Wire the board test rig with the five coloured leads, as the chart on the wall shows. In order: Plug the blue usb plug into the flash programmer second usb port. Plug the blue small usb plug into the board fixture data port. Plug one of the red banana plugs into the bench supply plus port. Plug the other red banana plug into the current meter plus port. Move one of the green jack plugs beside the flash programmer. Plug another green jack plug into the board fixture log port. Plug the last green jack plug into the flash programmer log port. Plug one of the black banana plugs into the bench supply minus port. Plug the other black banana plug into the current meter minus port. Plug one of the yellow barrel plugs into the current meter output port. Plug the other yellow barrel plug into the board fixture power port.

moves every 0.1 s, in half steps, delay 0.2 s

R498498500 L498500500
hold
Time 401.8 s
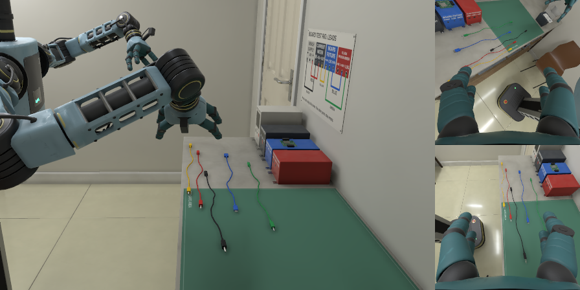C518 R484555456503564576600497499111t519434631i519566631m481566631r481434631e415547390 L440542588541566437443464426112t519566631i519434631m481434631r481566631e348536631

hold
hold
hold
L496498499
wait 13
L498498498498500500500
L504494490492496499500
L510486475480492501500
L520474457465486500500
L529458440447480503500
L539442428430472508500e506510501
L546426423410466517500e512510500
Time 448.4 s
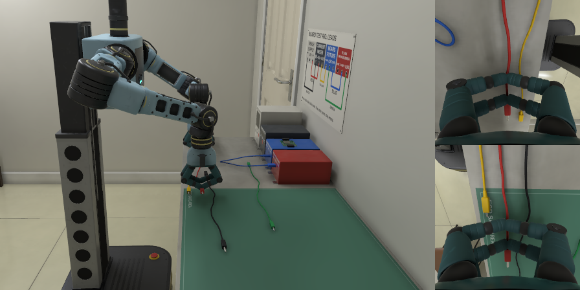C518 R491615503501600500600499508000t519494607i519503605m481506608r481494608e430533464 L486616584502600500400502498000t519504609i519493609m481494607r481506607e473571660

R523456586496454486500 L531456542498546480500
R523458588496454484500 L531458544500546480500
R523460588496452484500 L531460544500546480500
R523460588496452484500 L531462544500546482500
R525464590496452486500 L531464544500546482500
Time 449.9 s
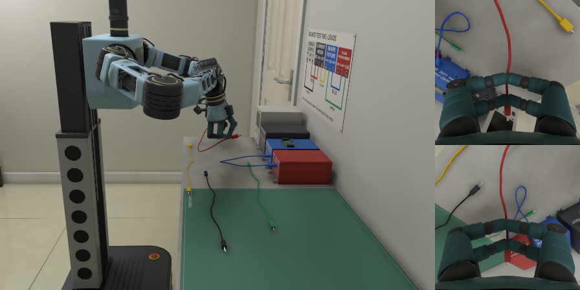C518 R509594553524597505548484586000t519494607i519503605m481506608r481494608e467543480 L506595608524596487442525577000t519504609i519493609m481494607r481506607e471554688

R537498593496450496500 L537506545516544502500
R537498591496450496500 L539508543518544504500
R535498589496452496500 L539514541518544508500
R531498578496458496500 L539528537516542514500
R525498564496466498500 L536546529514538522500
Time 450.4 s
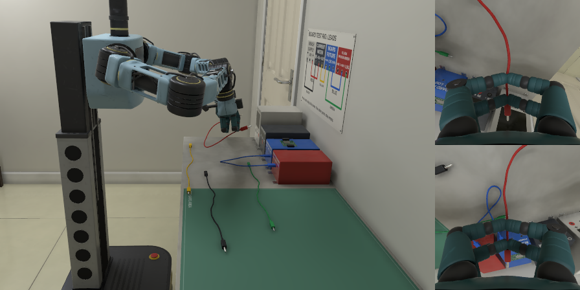C518 R517594573523597509512488598000t519494607i519503605m481506608r481494608e479545494 L515597618519598491470514594000t519504609i519494609m481494607r481506607e470550691

R517500544498476498500 L532562520512534530500
R508500524 L526574512510528534500
L520570506506520532500
L514558502504514528500
L508536500
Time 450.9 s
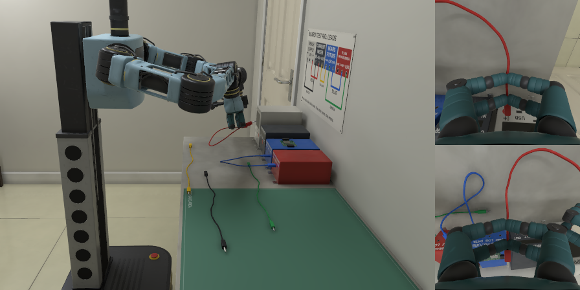C518 R522594584522597511493490599000t519494607i519503605m481506608r481494608e486545505 L522607623500600498493502600000t519504609i519494609m481494607r481506607e473550686

L502520500502504508500
hold
hold
hold
L512500500500502500500
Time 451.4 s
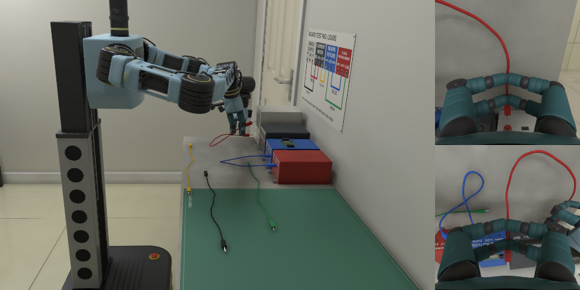C518 R522594584522597512493490599000t519494607i519503605m481506608r481494608e486545505 L523614623490599500497500600000t519504609i519494609m481494607r481506607e476553679

L526500500
L534500500
L532498502
L528496502
L524492502
L522490502
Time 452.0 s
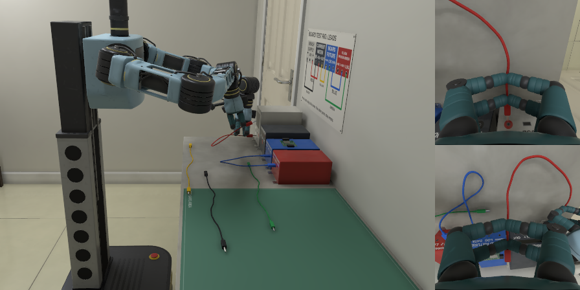C518 R522594584522597512493490599000t519494607i519503605m481506608r481494608e486545505 L528614623489599500498500600000t519504609i519494609m481494607r481506607e478553676

L522492502
L524494502
L522496502
L520496502
Lr500484484
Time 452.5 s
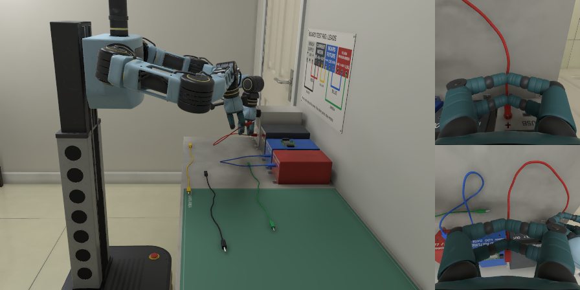C518 R522594584522597512493490599000t519494607i519503605m481506608r481494608e486545505 L532613624489599500498500600000t519504609i519494609m481494607r481506608e479552673

hold
hold
hold
L502496500
L496496500
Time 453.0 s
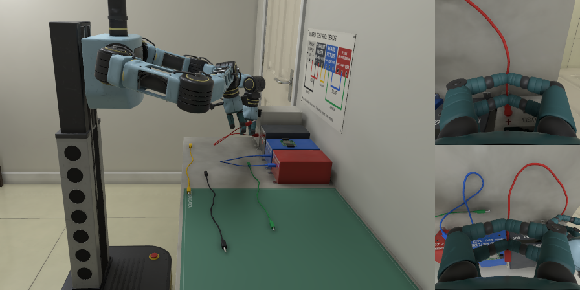C518 R521594584522597512493490599000t519494607i519503605m481506608r481494608e486545505 L533613624489599500499500600000t519504609i519494609m481494608r481506608e480552671

L494496500
hold
hold
hold
hold
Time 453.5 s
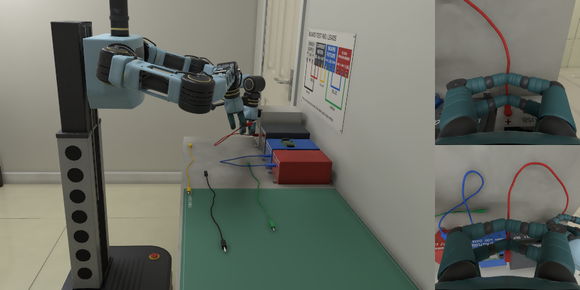C518 R522594584522597512493490599000t519494607i519503605m481506608r481494608e486545505 L533613624489599500498500600000t519504609i519494609m481494608r481506608e479552673

Li500520481
Lt500491491i500514487m500511489r500489489
Lt500501497i500503495m500501497r500499497
Lt500509500i500494500m500493501r500507501
Lt500509500i500492500m500492502r500508501
Lm500492502r500508502
L498500500m500496501r500504501
hold
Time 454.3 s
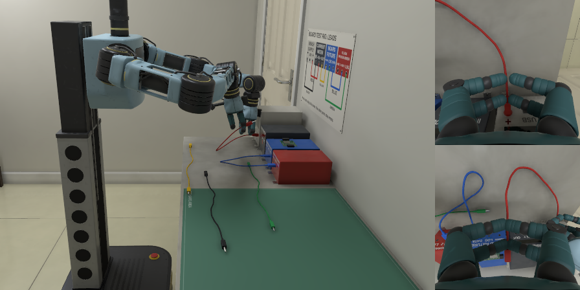C518 R522594584522597512493490599000t519494607i519503605m481506608r481494608e486545505 L532612624489599500498500600005t519512609i519490608m481490608r481510608e479552673

L496496500
L494480500
R498498502 L486460502
R496500512 L472436512500500492500e489474544
R496504526498500502500e512496526 L454422527498498482500e471470578
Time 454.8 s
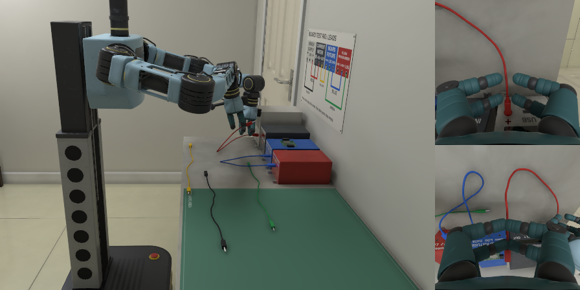C518 R522594584522597512493490599000t519494607i519503605m481506608r481494608e486545505 L532612624490599500498500600012t519514609i519486609m481486609r481514609e479552673

R495508542498500504500 L439430547498498470500e448472609
R493510556498500506500 L425444563497496460500
R493514564498500508500 L419458571497496456500
R493520566498500512500 L417466571497494454500
R499538560494498522500 L425472563495496458500
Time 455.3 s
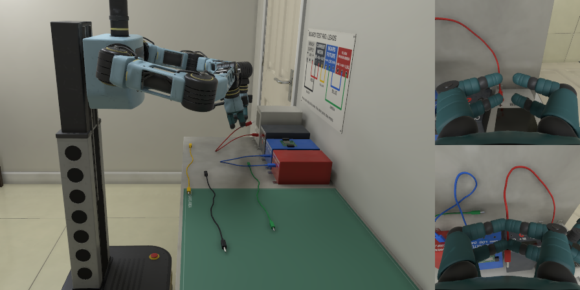C518 R522595589520597511493490599000t519494607i519503605m481506608r481494608e488545510 L525600629504600499497501600012t519514609i519486609m481486609r481514609e473547689

R507556550488498530500 L437476551496496466500
R512572534487496538500 L457484535498498476500
R518578520485496538500
R516570508487496534500
R512554500488498526500
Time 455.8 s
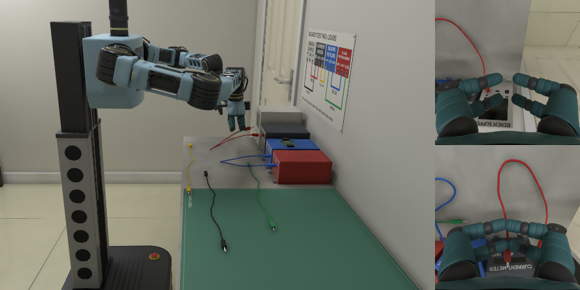C518 R522603600504600506493495600000t519494607i519503605m481506608r481494608e491548526 L512594641531595497495505600012t519514609i519486609m481486609r481514609e454544708

R506532498494498516500
hold
hold
R498502498
hold
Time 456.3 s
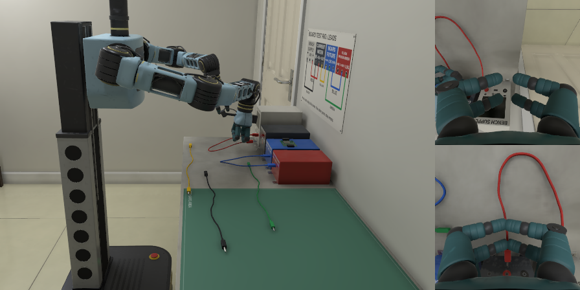C518 R524613601486599499492500600000t519494607i519503605m481506608r481494608e490551538 L511594643533594497495505600012t519514609i519486609m481486609r481514609e452544709

hold
L498498498
hold
R498498496
R498498494 L498498496
hold
L498498496
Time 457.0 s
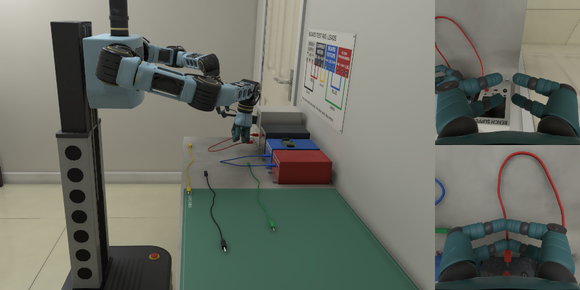C518 R524614601486599499491500600000t519494607i519503605m481506608r481494608e490551538 L511594643533594497495505600012t519514609i519486609m481486609r481514609e452544709

hold
hold
R512500500500502500500
R524500502
R530498502
R530496502
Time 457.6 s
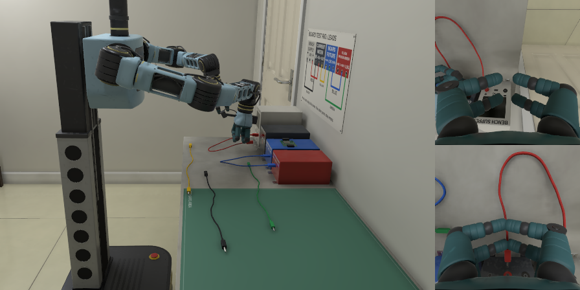C518 R524614601486599499492500600000t519494607i519503605m481506608r481494608e490551537 L511594642533594497495505600012t519514609i519486609m481486609r481514609e452544709

R526496500
R522494500
hold
hold
hold
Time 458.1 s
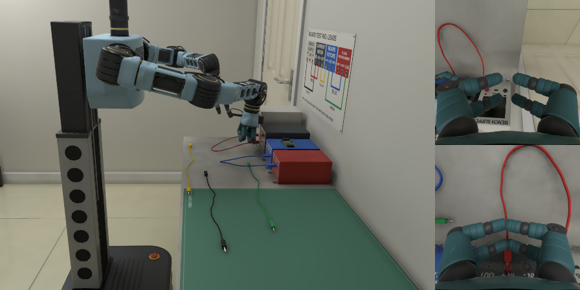C518 R530614601486599499492500600000t519494607i519503605m481506608r481494608e490550543 L511594642533594497495505600012t519514609i519486609m481486609r481514609e452544709

R504498498
hold
hold
R508494498
R514492500
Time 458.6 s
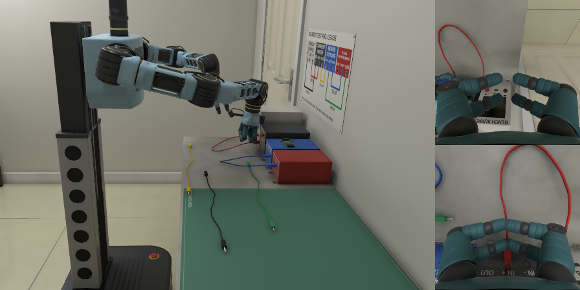C518 R531613601486599499492500600000t519494607i519503605m481506608r481494608e490550544 L511594642533594497495505600012t519514609i519486609m481486609r481514609e452544709

R520492500
R524494500r500518483
R522496498
R518498498
Rt500512490m500482482
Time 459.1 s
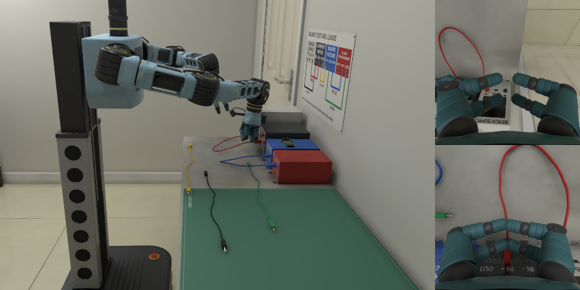C518 R533613602486599499492500600000t519494607i519503605m481506608r481494608e489549546 L511593642533594497495505600012t519514609i519486609m481486609r481514609e452544709

hold
Rr500518482
hold
Rr500518481
R504500496
R496500496
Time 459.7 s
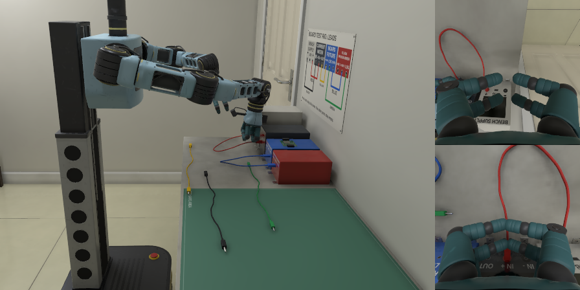C518 R533613602486599499492500600000t519494607i519503605m481506609r481494609e489549548 L510593642533594497495505600012t519514609i519486609m481486609r481514609e452544709

R494500496
hold
hold
R496498496
hold
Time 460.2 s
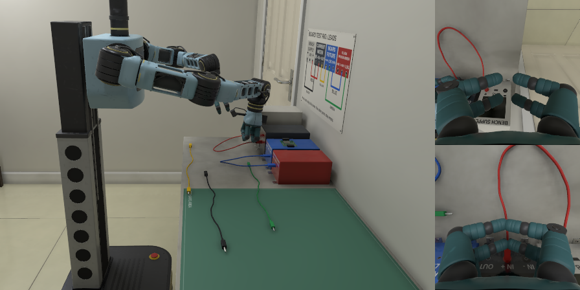C518 R533613602486599499492500600000t519494607i519503605m481506609r481494609e490549546 L511594642533594497495505600012t519514609i519486609m481486609r481514609e452544709

hold
Rt500510492i500487490m500484484r500516484
Rt500504497i500496497m500492492r500507492
Rt500495500i500507502m500504498r500496498
Rt500493501i500511503m500508500r500492500
Rt500494501i500510503m500509501r500491501
Rr500494502
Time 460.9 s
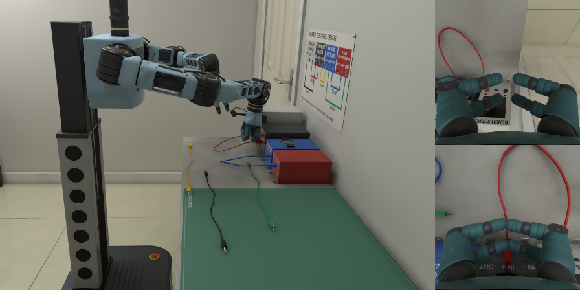C518 R533613601486599499492500600000t519491608i519506606m481507607r481493607e490549545 L511594642533594497495505600012t519514609i519486609m481486609r481514609e452544709

Rm500503501
Ri500501501
R496490498
R492474498
R482452496502500496500
R470432492504502490500e513476442 L498498500
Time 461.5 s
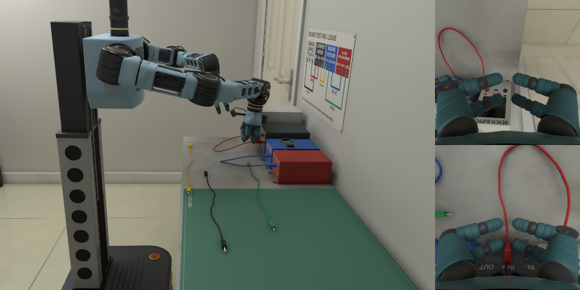C518 R533612601486599499492500600011t519486609i519514609m481514609r481486609e490549545 L511594642533594497495505600012t519514609i519486609m481486609r481514609e452544709

R456426487510502480500e515476414 L498498504
R446436483514502472500 L498498508502498500500
R440452479517500466500 L496498510
R438464479521500464500 L496498510
R438472479521500464500 L496498510
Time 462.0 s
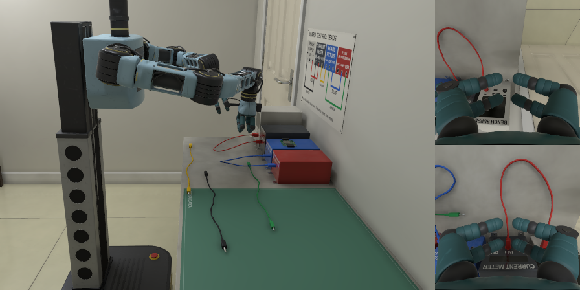C518 R528601601496600503493497600011t519486609i519514609m481514609r481486609e492546533 L511594643533594497495505600012t519514609i519486609m481486609r481514609e452544709

R440474481521500464500 L498498510
R446478483518500468500 L498498508
R456482487516500474500 L498500508502498500500
R468488490510500482500
R482494494506500490500
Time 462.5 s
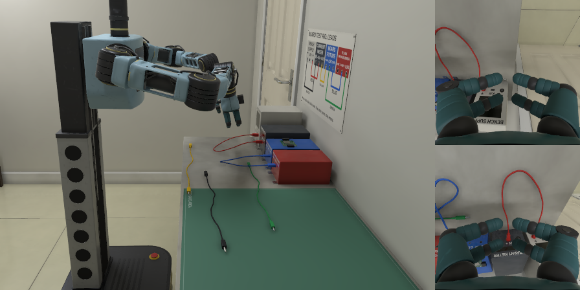C518 R517595597522596516491486599011t519486609i519514609m481514609r481486609e489546514 L511594645533594497495505600012t519514609i519486609m481486609r481514609e450543710

hold
L498498500
hold
hold
B500497500
B500489500
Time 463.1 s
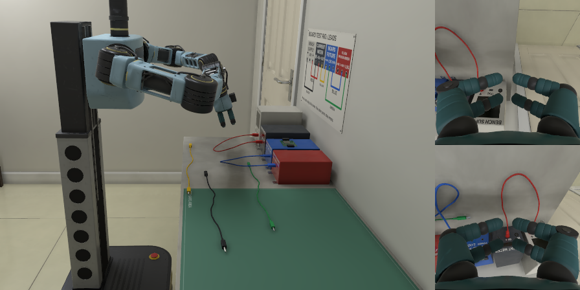C518 R514594596529594520490482598011t519486609i519514609m481514609r481486609e487546510 L511594646533595498494504600012t519514609i519486609m481486609r481514609e450543710

B500477500
B500465500
B500455500
B501446500
R498498498 B501440500
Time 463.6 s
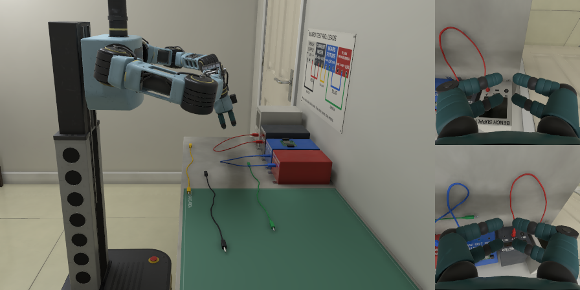C518 R514594591529594519490483598011t519486609i519514609m481514609r481486609e488546500 L511594641533594498494504600012t519514609i519486609m481486609r481514609e451543701

B501436500
B500434499
B500434499
B500437500
B501442500
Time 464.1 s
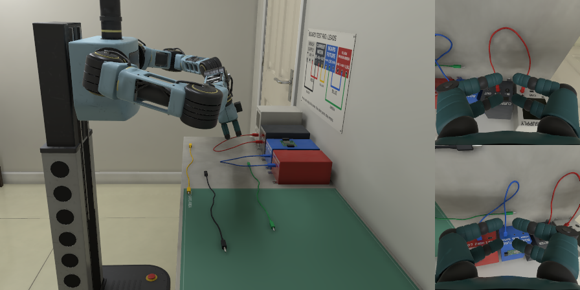C518 R517594556529594520490482598011t519486609i519514609m481514609r481486609e490546469 L514594606533595498494504600012t519514609i519486609m481486609r481514609e453543670

B501450500
B500459500
B500470500
B500482500
hold
